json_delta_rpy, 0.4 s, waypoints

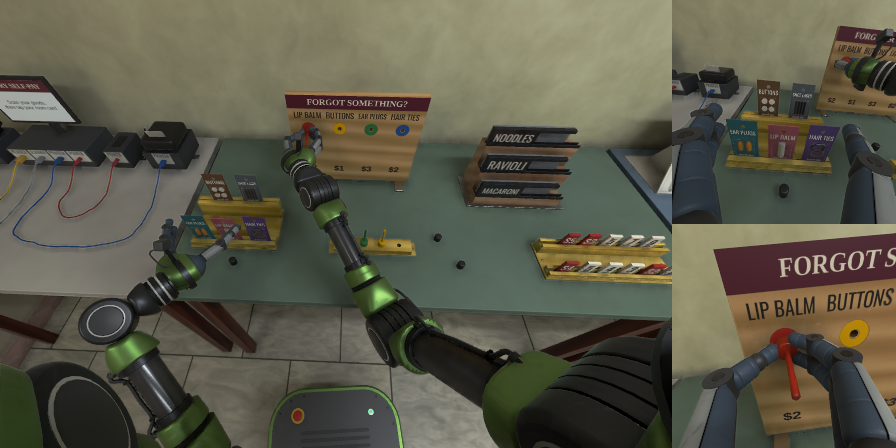R 785 49 211, 99 -16 -1, -16 -99 0, 9, tips 0 -13 144, 12 13 146, -12 14 147. L 486 282 182, 98 -8 -17, -9 -100 0, 126, tips 0 75 145, 12 -74 147, -12 -74 147. Base. Head -3 54. Camera 105 -2 703, 59 -3 -81, -5 -100 0

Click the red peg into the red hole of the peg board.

{"right": {"position": {"x": 12.9, "y": -1.6, "z": 0.4}, "rotation": {"roll": 0.1, "pitch": -0.6, "yaw": 0.6}, "grip": 0.00, "thumb": {"thumb_x": 0.0, "thumb_y": 26.3, "thumb_z": -14.1}, "index": {"index_x": 0.0, "index_y": -24.6, "index_z": -11.9}, "middle": {"middle_x": 0.0, "middle_y": -27.7, "middle_z": -14.8}}, "left": {"position": {"x": 0.0, "y": -0.8, "z": 0.3}, "rotation": {"roll": -0.1, "pitch": 0.1, "yaw": -0.1}}, "base": {"forward": 0.0, "left": 0.3, "turn_left": 0.0}}
